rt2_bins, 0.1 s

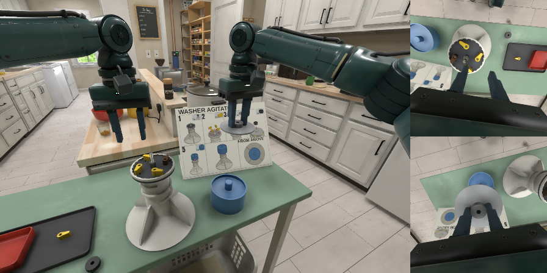R 536 -226 308, -1 1 -100, -17 99 1, 31. L 519 58 309, -2 1 -100, -1 100 1, 42. Base. Camera 118 -23 501, 86 -22 -47, -25 -97 0

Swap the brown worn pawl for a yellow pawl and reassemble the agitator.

0 128 128 128 128 128 128 254 133 120 128 128 128 129 158 128 128 128
